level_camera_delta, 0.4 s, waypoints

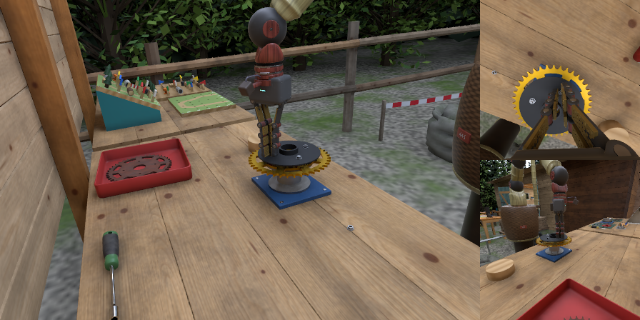R 55 307 735, -1 100 0, -77 -1 64, 7. Base. Camera 435, -3 41 91, 100 8 0

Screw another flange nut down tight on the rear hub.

R500500499500565500512
